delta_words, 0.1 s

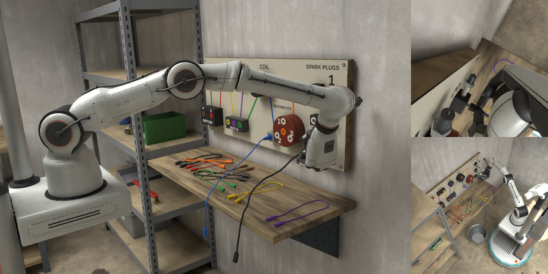R 312 400 1198, -31 32 89, 21 94 -27, 0, tips 25 50 154, 26 79 156, 9 64 89, -15 62 79, -32 60 72. Base. Camera 1315, -2 26 97, 100 7 0

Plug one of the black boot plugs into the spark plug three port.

R right 3 up 1 away 3 tipaway 0t506525487i504478485m500500500r500500500l501500499 B500500500
